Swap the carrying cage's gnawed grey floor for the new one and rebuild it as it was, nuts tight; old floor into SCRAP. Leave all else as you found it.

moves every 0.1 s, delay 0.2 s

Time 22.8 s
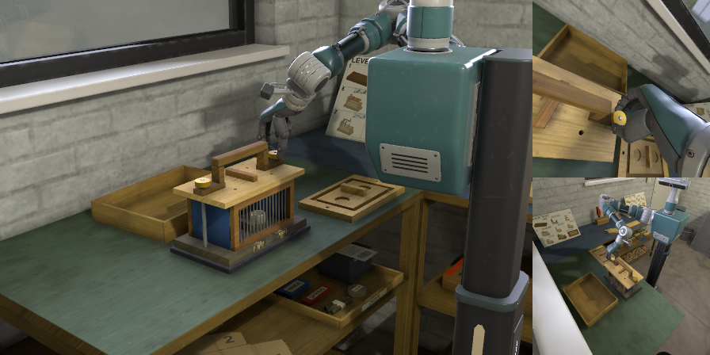C520 R501617616501600500426501568022t517528624i524564625m505566625r491540558l479540552e583548649

R500499500500454501500t501536484i497483494
R500500500500458500500t500536484r499501499l500501499
R499500500500462500500e516501498
R499500501500475501500
Rr500502499
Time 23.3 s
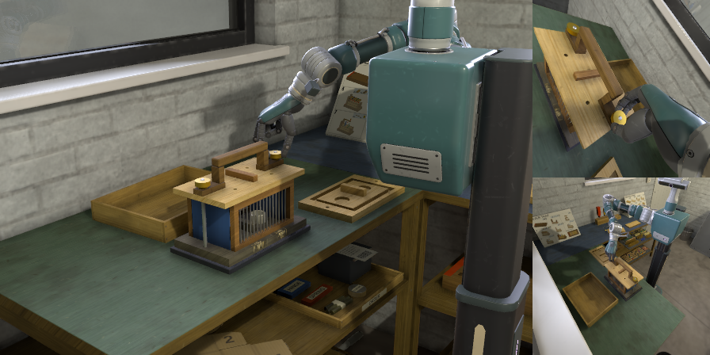C520 R501617616501600501400501495022t517528624i523564625m505566625r490541556l478542551e600551649

R499500500500498500500
hold
Rt498536484m500482492
R500500499
hold
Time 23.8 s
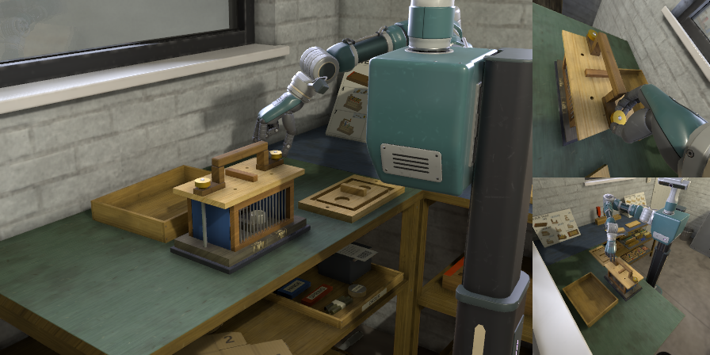C520 R501617616500600500401500486022t518528624i523564625m506565625r490543556l478542551e600551648

Rt497536484
hold
R500500498500500500500
hold
hold
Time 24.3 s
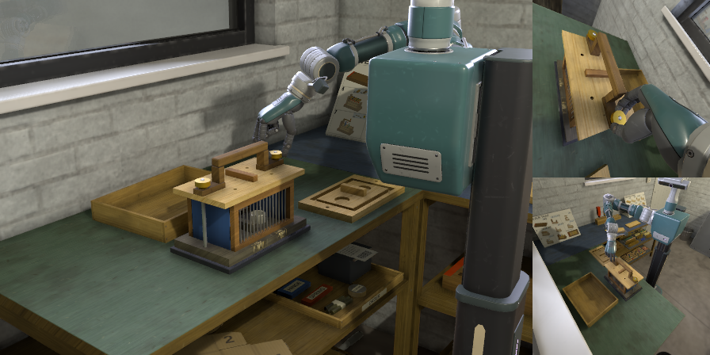C520 R501617616500600500401500487022t517528624i523564625m506565625r490543556l478542551e601551648

hold
hold
R499500499501501500500t497519494i499492498m500490497
R499500499501502500500t501500500i500500501m500499500
R499500499501502500500t500499500i500501500m500501500e502506501
R500500499501503500500t500499500i500502500m500502500e503509501
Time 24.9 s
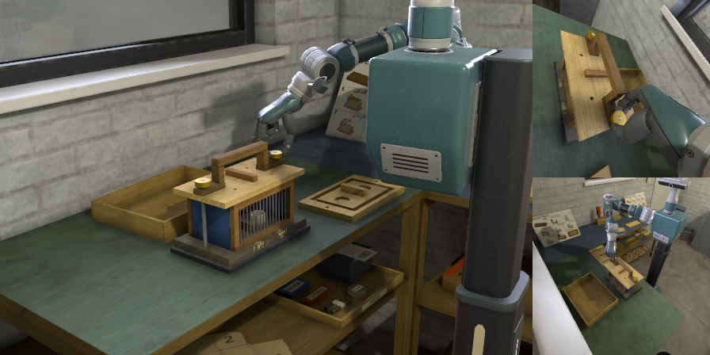C520 R501617616500600500401500489024t517526625i524564626m507566626r490543556l478542551e600551648

R500500499500508500500t499500499i500502499m500502499e503505501
R500500499500515500500t499499500i500503500m500503500
R500500498500528499500t499494500i500508500m500506500r500498504l500499503e491507502
R500499498500539500500t498494500m500505500
R500499498501548501500t499497500i500504500r500498507l501498506
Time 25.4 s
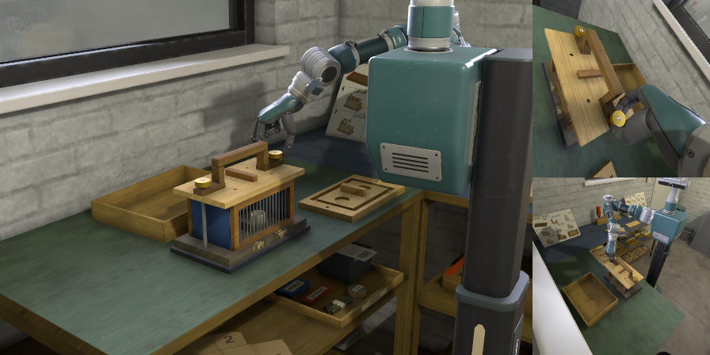C520 R501617617500600500400500504030t517523624i524568625m506569625r490543556l478542551e600553649

R500498498501554501500t499500500l500499504
R500499497500557500500i500499500r500500504l500500503
R499499498500557500500t499501500r500500502l500500502e437491495
R500500499500557500500r500500502
R501500498501557499500t500501500r500500502e441486485
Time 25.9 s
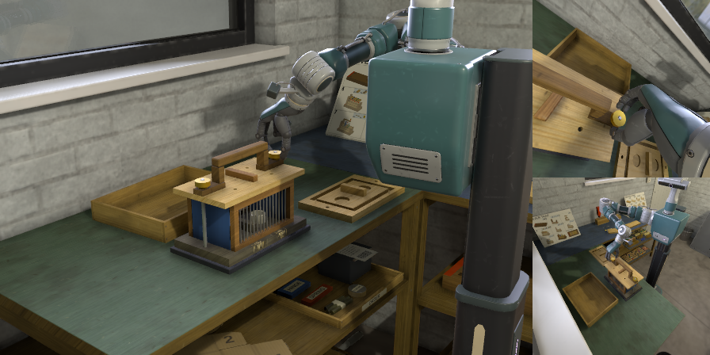C520 R501617617500600499449500586039t515520625i524573625m507573625r490541564l478540557e575552649

R501500498501544499500l501500501e457480485
R501498498501522499500
R502499499
Rl500499501
hold
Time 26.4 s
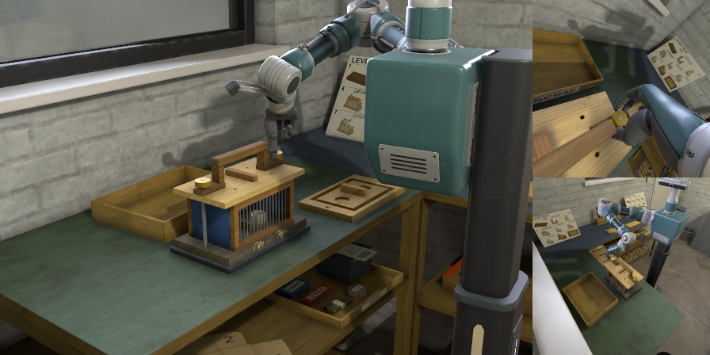C520 R501617616500600500506500600038t515520625i524573625m507573625r490541566l479540559e558547645

hold
R500500498500499500500t500504500i500497500m500497500
R500500498500498500500t500509500i500491500m500491500
R501499498500497500500t500504500i500498500m500498500
R500499498500497500500t501515496i499493498m500493498r500500498l501501498
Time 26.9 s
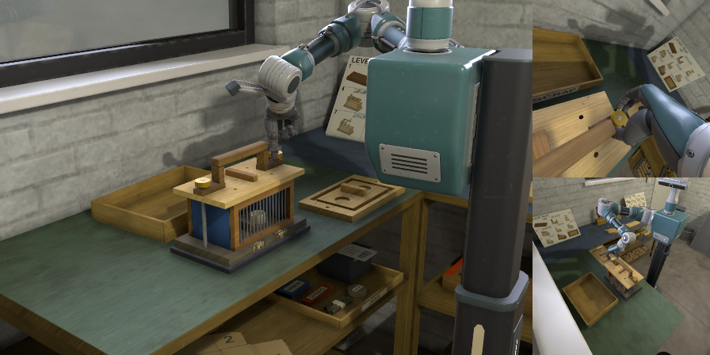C520 R501617617500600500504500600031t515524625i524570625m507570625r490541566l478539560e558547645

R500499498500496500500t503527490i498488496m499488495r500500497
R500499498501494500500t504535485i498482494m499482492l501500497
R501499499501489500500t503533486r500500497l501500497
R501499499500485500500t503533485i498482494m499481492r500500497
R500499499500480500500r500500497l500500498
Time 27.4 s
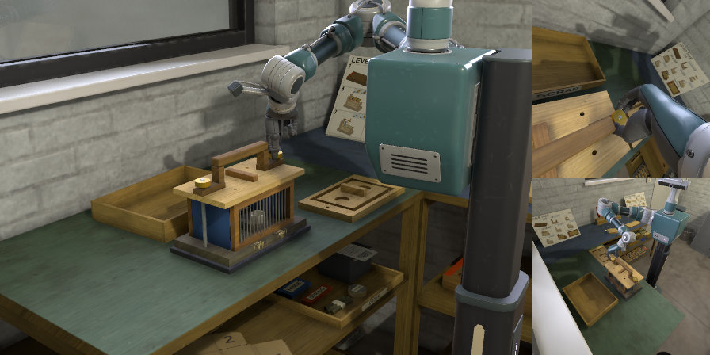C520 R501617616500600501494499600023t516530624i524566625m506568625r490541563l479539556e560547645

R500499499500476500500m500482493r500500497l500500498
R500499499500472500500i497484495l500500498e530500507
R500499500500467500500r500501497l500501498
R500499500500458500500
R500499500500451500500e560509506
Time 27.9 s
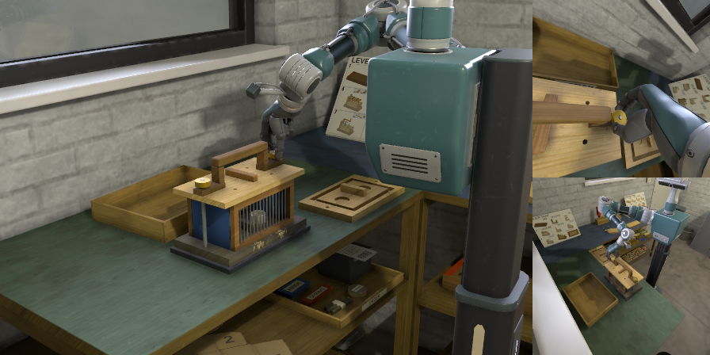C520 R501617616501600500451500587022t516529624i524565625m506567625r490541559l479540553e573547648

R500499499500448500500t502534485r500501498l500501499
R500499499500449500500
R499499499500453501500
R499500499500457500500
R499500499500464500500t500534485r499501500l500501499e514502498
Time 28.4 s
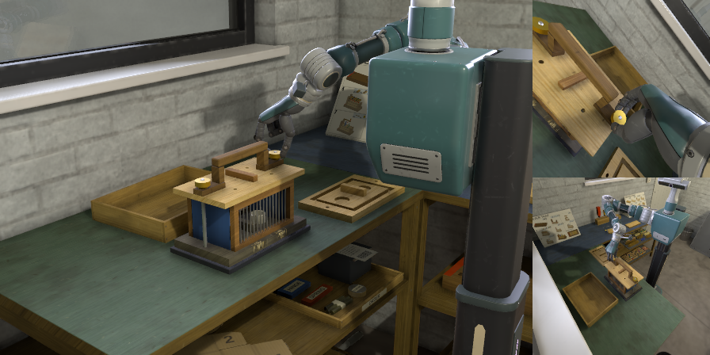C520 R502617616501600500402501520022t517529624i524565625m506567625r490542556l478541551e597552649

R499499499499478501500
hold
hold
hold
R500500498
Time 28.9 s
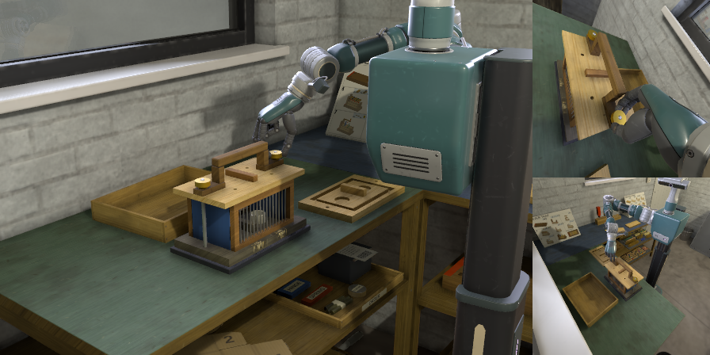C520 R502617616500600500401500487022t517529624i523565625m506567625r490543556l478542551e601553649

hold
hold
Rt499535485m499484493
R500500498500500500500
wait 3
R499499499501500500500t499530488i499487496m500486494
R498499499501501500500t499513497i500494499m500494498
R498499499501502500500t500499500i499500500m500501500
R498500499501504500500i499502500
R499500499501508500500t500500499m500502500
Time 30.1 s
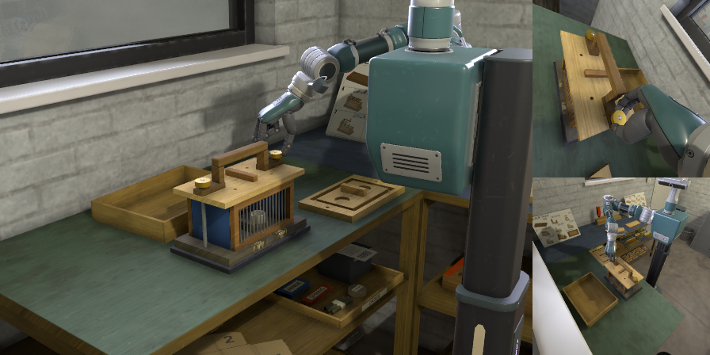C520 R501617616500600499401500489024t516527624i524565625m505567625r490543556l478542551e601553649

R500500499500515500500t500500499i500503500m500503500
R500500498500528500500t499497500i500505500m500505500e492508502
R500500498500540500500t499495500i500507500r500498504l500499501
R500499498500549500500i501504500m501502500r500499504l501498505
R500499498501553500500t499498500i501501500r500498507l500498504
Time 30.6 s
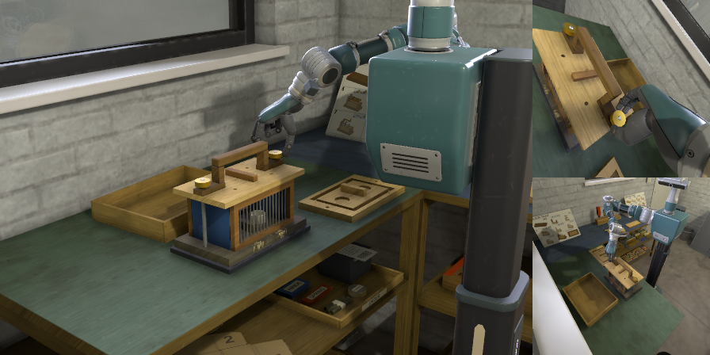C520 R501617617500600500402500518033t516523624i523570625m505571625r490543556l478542551e599554649

R500499498501556500500l501498506e441491499
R500499498501557500500r500499505
R500499499501558500500t500501500r500500502l501500504e437495490
R501500498500557499500r500500502e443491486
R501500498501543499500e459487487
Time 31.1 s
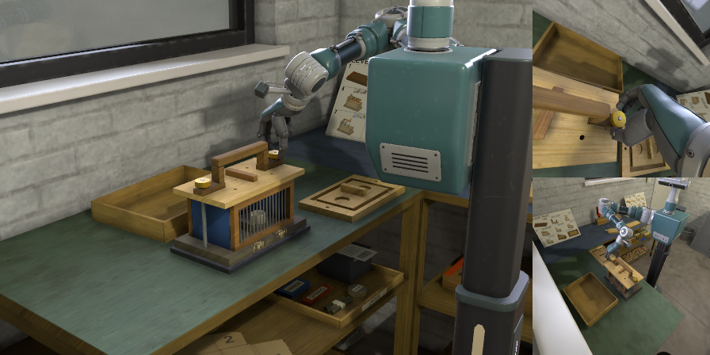C520 R501617617499600499467500594038t515520624i524573625m506572625r490540565l479539558e569552648

R501499498501522499500
hold
hold
hold
hold
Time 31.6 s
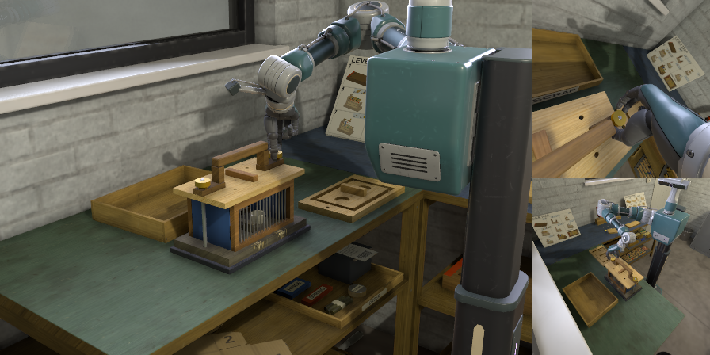C520 R501617617500600500506500600037t515521624i524573625m506572625r490540566l479539560e558548645

R500499498500499500500t500502500i500498500m500498500e501496499
R500499498500498500500t500508500i500492500m500492500e502492499
R501499499500497500500t500502500i500499500m500499500e503492499
R501500499500497500500t501514497i499494499m500494498r500500498l500500498e503492499
R501500498500496500500t502525492i498490497m500489496r500500497
